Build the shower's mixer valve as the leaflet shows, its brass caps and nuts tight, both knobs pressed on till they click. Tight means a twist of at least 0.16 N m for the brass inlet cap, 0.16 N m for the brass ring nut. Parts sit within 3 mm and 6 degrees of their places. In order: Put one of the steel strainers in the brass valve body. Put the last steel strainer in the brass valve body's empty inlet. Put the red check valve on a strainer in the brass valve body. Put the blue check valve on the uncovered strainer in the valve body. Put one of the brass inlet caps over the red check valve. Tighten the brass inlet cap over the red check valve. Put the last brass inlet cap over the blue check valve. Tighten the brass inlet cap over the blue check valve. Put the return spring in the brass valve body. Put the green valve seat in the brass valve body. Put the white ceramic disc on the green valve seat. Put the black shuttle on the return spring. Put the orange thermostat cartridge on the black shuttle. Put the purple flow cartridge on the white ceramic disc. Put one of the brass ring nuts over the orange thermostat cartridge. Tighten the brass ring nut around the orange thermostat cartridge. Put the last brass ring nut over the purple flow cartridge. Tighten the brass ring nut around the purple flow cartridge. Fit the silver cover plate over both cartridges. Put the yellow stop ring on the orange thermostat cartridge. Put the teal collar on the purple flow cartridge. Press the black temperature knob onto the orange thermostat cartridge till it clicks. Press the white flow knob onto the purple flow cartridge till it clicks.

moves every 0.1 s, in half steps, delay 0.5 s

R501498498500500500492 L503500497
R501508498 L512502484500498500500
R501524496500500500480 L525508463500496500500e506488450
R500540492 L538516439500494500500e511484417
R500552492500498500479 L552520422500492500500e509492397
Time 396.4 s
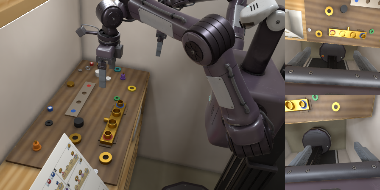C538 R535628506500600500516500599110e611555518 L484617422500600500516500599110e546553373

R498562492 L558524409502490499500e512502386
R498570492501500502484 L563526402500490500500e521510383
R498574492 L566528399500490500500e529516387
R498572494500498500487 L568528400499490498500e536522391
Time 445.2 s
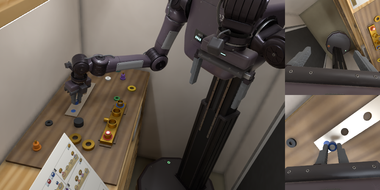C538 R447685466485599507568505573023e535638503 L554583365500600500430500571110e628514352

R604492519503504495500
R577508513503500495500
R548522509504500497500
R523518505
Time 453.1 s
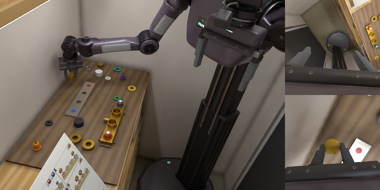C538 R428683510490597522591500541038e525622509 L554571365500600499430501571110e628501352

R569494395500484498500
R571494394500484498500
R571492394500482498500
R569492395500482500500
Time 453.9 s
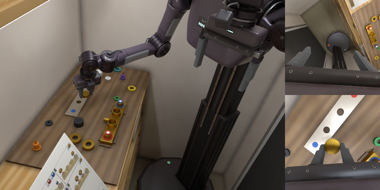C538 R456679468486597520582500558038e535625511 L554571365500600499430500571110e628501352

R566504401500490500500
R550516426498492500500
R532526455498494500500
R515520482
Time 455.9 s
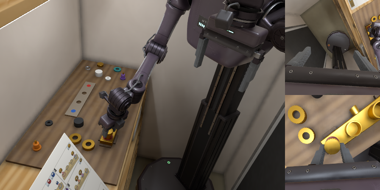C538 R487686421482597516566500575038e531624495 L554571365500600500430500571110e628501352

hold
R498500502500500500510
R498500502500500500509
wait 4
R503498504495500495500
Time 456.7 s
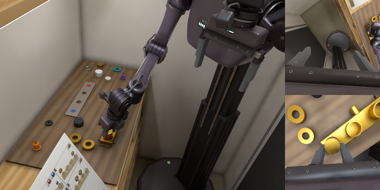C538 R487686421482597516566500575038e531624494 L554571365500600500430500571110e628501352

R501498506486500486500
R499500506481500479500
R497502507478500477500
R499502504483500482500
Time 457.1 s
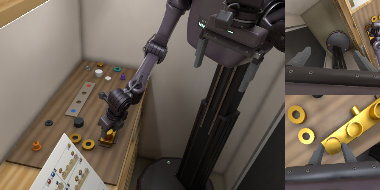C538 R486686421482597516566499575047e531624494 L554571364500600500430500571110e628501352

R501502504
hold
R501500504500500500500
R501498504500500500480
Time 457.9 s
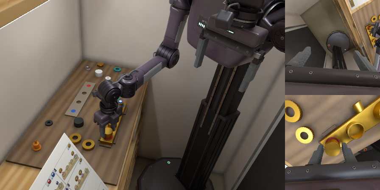C538 R486687422500600500567500575047e544627490 L554571364500600500430500571110e628501352

hold
hold
hold
R500498502498538500500
R500498502500578500500
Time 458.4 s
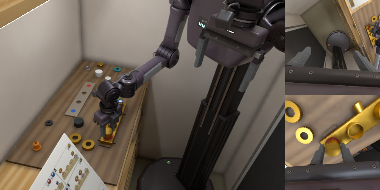C538 R486687422500600501567499575038e544626490 L554571365500600500430500571110e628501352

R500498502500590500500
R500498502500590502500
R500498500500592502500e496498488
R500498500498592500500
R498498500498590502500
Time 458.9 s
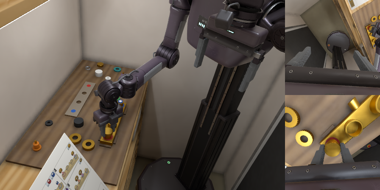C538 R486687422500600501580499560038e544626490 L554571365500600500430500571110e628501352

R498498500500584502510
R498498500500552502507
R498498500500518502500
hold
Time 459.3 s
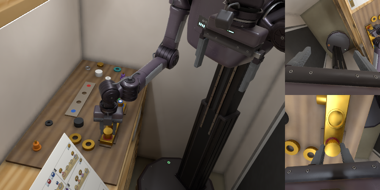C538 R486687422500600500599500486038e543626487 L554571365500600499430500571110e628501352

R501500504500492500500
R501500504498452500500
R501498504498410500500
R503498504500392500500
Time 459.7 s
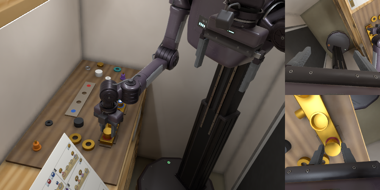C538 R486687422500600500586500448048e543625485 L554571365500600500430500571110e628501352

R501498504500390500500
R501500504500390500500
R500500502500390498500
R500498502500390498500
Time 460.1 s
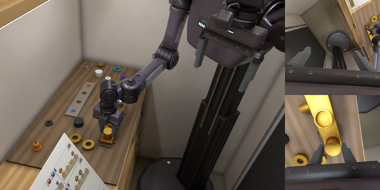C538 R486687422500600500598500481045e543626487 L554571365500600500430500571110e628501352

R500498502498388500500
R500500502498388500500
R501500504500390498500
R501498504500390498500
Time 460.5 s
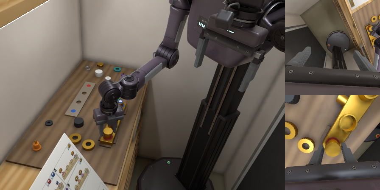C538 R486687422500600501579499561045e544626490 L554571365500600500430500571110e628501352

R502498502500390500500
R502500502500390500500
R500500502500388500500
R500498502500390498500
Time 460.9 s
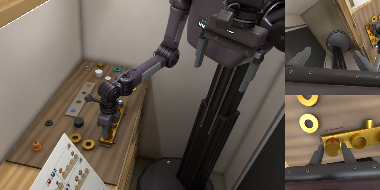C538 R486687422500600500516500599045e544627491 L554571365500600500430500571110e628501352

R500498502500390498500
R500498502500390500500e474496486
R500498502500390500500
R501498504500390498500
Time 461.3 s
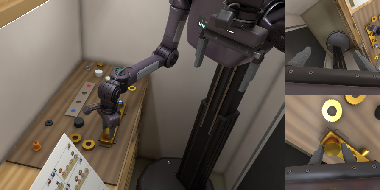C538 R486687422500600501436499577045e543626491 L554571365500600500430500571110e628501352

R502500502500388498500
R500500502500390500500
R500498502500390500500e475492496
R501498504500390498500e492496497
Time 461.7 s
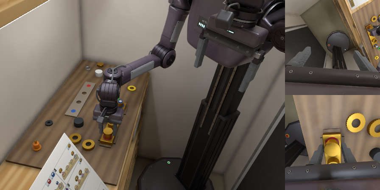C538 R486687422499600501400499503045e539626489 L554571365500600500430500571110e628501352

R503498504500390498500e498498498
R502498502500388500500e498500498
R502498502500388500500e496500499
R502498502500388500500e496500499
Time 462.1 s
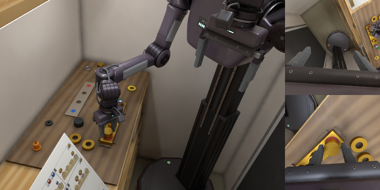C538 R485687422499600501432500427045e533624487 L554571365500600500430500571110e628501352

R500498502498396498482e494498499
R500500502500436498500
R500500502500478500500
hold
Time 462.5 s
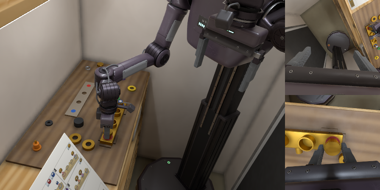C538 R486687422500600501521501402045e532624487 L554571365500600500430500571110e628501352

R501498504
hold
hold
hold
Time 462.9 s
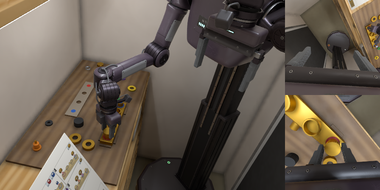C538 R486687422500600501565500424045e531624487 L554571365500600500430500571110e628501352

R501498504500548500500
R501498504500596500500
R501498504500612502500
R501498504500612500500
R501498504500612500500
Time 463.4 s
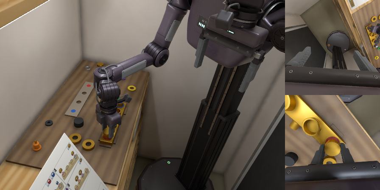C538 R486687421500600500566500425038e531624487 L554571364500600500430500571110e628501352

R500498502500614500500
R500498502500612500500
R500498502500612500500
R500498502500612500500
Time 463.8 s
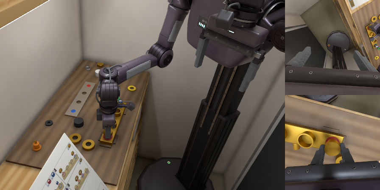C538 R486687422500600500504500400038e536625488 L554571365500600500430500571110e628501352

R500498502500610500500
R500498502500610500500
R500498502500610500500
R500498500500610500500
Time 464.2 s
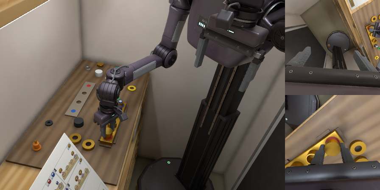C538 R486687422500600500427500431038e541626490 L554571365500600500430500571110e628501352

R500498500500610500500
R498498500500612500500
R498498502500612500500
R498498502500610500500
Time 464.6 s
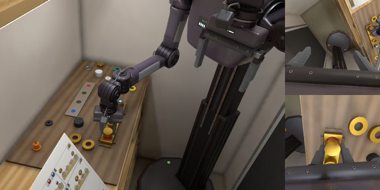C538 R486687422500600500402500520038e544627491 L554571365500600500430500571110e628501352

R498498502500610500500
R498498502500612500500
R498498502500612500500
R498498502500610500500
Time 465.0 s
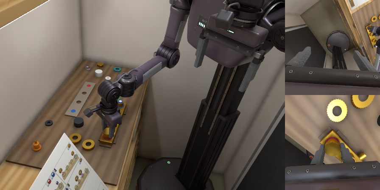C538 R486687422500600500451500587038e544627490 L554571365500600500430500571110e628501352

R498498502502610500500e489492463
R499498504502610500500
R499498504500610500500
R501498504500612500500e494494475
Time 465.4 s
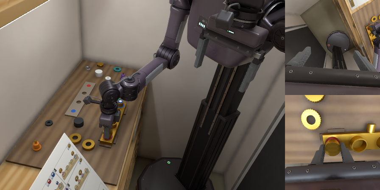C538 R486687422500600500524500597038e544626488 L554571364500600500430500571110e628501352

R501498504500612500500e492498489 L501498506
R501498504500610500500e493498497
R501498504500602500510e495496497
R501498504500564500507
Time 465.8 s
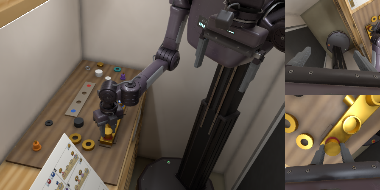C538 R486687421500600500588500547038e543625482 L554571364500600500430500571110e628501352

R503498504500522500500
hold
hold
R501498504
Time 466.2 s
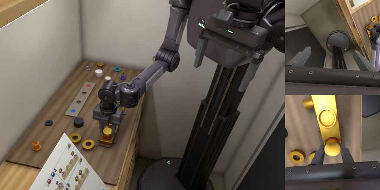C538 R486687421500600500594500465038e543624479 L554571365500600499430500571110e628501352

R501498504500492500500
R500498502500452500500
R500498502500410500500
R501500504500392500500
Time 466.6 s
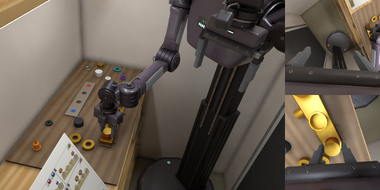C538 R486687422500600500585500448045e543624478 L554571364500600500430500571110e628501352

R501500504500390500500
R500498502500390500500
R502498502500390498500
R502498502500390498500
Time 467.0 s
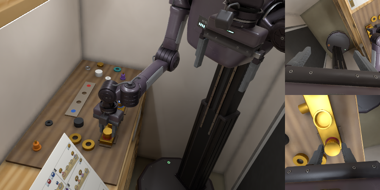C538 R486687422500600500596500471045e543625480 L554571365500600500430500571110e628501352

R500500502498390500500
R500500502498390500500
R500498502500390498500
R501498504500388498500
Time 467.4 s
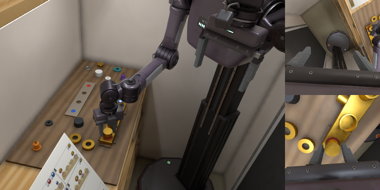C538 R486687422500600501585500553045e543626486 L554571365500600500430500571110e628501352

R500498502498388500500
R500500502498390500500
R501500504500390500500
R501498504500390500500
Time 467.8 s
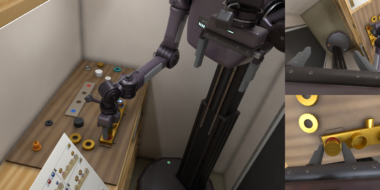C538 R486687422500600501506499600045e544627490 L554571365500600500430500571110e628501352

R500498502500390500500
R502500502500388500500
R500500502500390500500
R500498502500390498500
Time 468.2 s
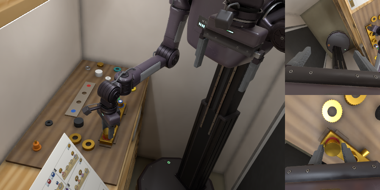C538 R486687422500600500428500570045e544627491 L554571365500600500430500571110e628501352

R500498502500390498500
R502498502500390500500e468492487
R500498502500390500500
R500498502500390500500
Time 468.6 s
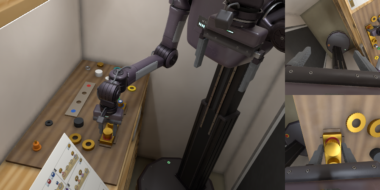C538 R486687422500600500400500502045e542627491 L554571365500600500430500571110e628501352

R502498502500390498500
R503500504500388498500e479494493
R501500504500388500500e494498499
R503498504500390500500e498500498
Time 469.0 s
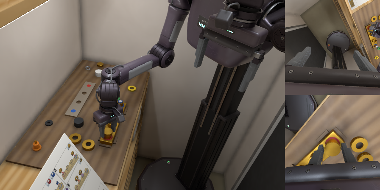C538 R486687422500600501440500420045e536625488 L554571365500600500430500571110e628501352

R502496502500398500482e495498497
R500498500500436500500
hold
hold
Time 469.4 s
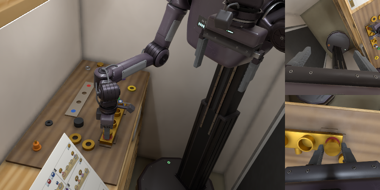C538 R486687422500600501522501402045e531624488 L554571365500600500430500571110e628501352

hold
hold
hold
hold
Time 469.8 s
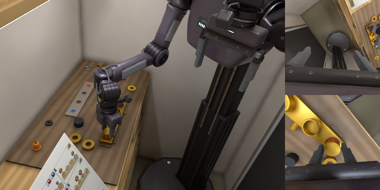C538 R486687422500600501565501424040e531624487 L554571365500600500430500571110e628501352

R501500504498546500500
R501500504498594500500
R503500504500612500500
R502500502500614500500
R502500502498614500500
R502500502498612500500
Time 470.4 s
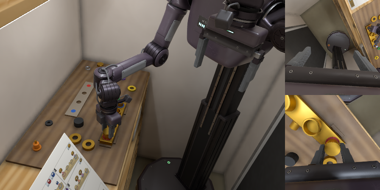C538 R486687422499600500554501416038e532624488 L554571365500600500430500571110e628501352

R502500502498612500500
R502500502498614500500
R502500502498614500500
R502500502498612500500
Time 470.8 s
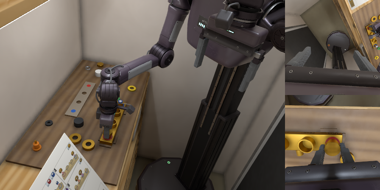C538 R486687422500600501483501401038e537625489 L554571365500600500430500571110e628501352

R500500502500612500500
R500500502500612502500
R500500502500614502500
R500500502500612502500
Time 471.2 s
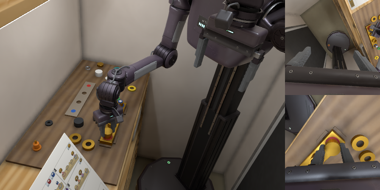C538 R486687422500600501410500457038e542626491 L554571365500600500430500571110e628501352

R500500502500610502500
R500500502500610502500
R500500502500612502500
R500500502500612502500
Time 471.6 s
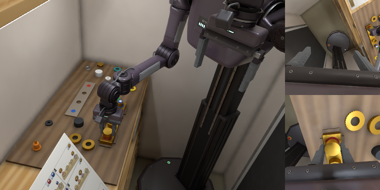C538 R486687422501600500409500541038e544627491 L554571365500600500430500571110e628501352

R500500502502610502500
R500500502502610500500
R500500502500610500500e491492467
R500500502500610500500
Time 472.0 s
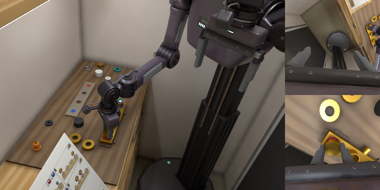C538 R486687422500600500461500592038e544627490 L554571365500600500430500571110e628501352

R500500502500610500500
R501500504500612500500
R501500504500612500500e497494476
R501500504500612500500e497498494
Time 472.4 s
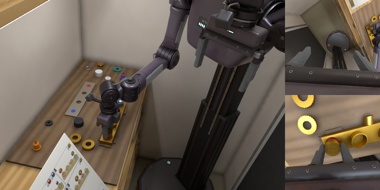C538 R486687422500600500553500585038e543626485 L554571365500600500430500571110e628501352

R501500504500610500500e497498496
R501500504500602500510e497498496
R501500504500564500507
R503500504500522500500
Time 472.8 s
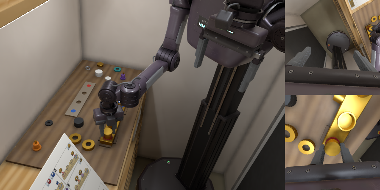C538 R486687422500600500596500527038e543624479 L554571364500600500430500571110e628501352

hold
hold
hold
R500496502500492500500
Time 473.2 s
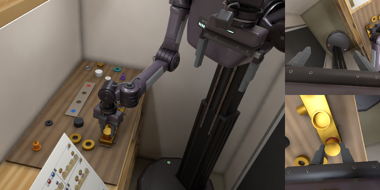C538 R486687422500600500586500449038e543624479 L554571365500600499430500571110e628501352

R498498502500452500500
R498498502500410500500
R500498502500392500500
R503498504498390498500
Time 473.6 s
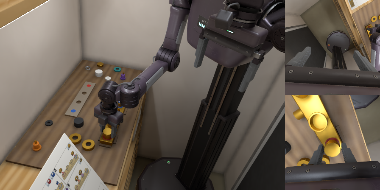C538 R486688422500600500585500448045e543624479 L554571365500600500430500571110e628501352

R501500504498390498500
R501500504500390500500
R500498500500390500500
R500498502500390500500
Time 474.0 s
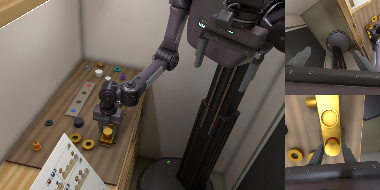C538 R486687422500600501600500492045e542625482 L554571364500600500430500571110e628501352

R500500502498388498500
R502500502498388498500
R502498502500390500500
R501498504500390500500
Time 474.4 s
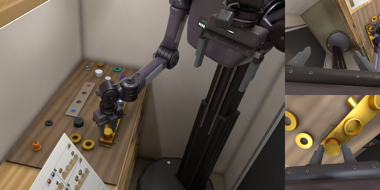C538 R486687422500600501572500569045e543626488 L554571365500600500430500571110e628501352

R501498504500390500500
R500500502500390498500
R500500502500390498500
R500498502498390500500
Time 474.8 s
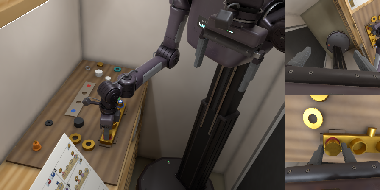C538 R486687422500600501484499599045e544627491 L554571365500600500430500571110e628501352

R500498502498388500500
R500498502500388500500
R500498502500390500500e472494486
R501500504500390500500
